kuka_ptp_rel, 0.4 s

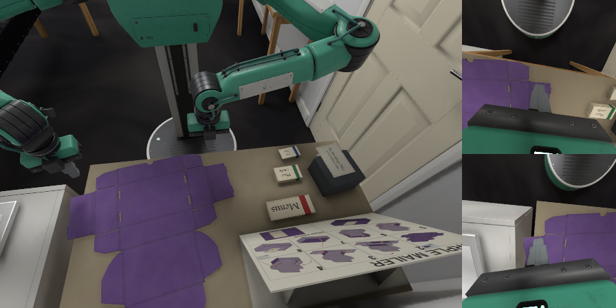R joints 76 65 -91 116 79 -80 40, 495 -331 95, -1 0 -100, -21 98 1, 0. L joints 83 28 -99 114 79 -81 83, 467 56 95, -1 0 -100, 7 100 0, 0. Torso joints 657. Base. Camera 887 5 670, -53 16 -83, 22 98 4

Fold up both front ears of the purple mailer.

R: PTP_REL {A1 -0.30, A2 0.43, A3 -0.07, A4 -0.12, A5 -0.16, A6 0.36, A7 -0.50}
L: PTP_REL {A1 -0.35, A2 -0.49, A3 -0.34, A4 -0.15, A5 -0.81, A6 0.25, A7 -0.01}
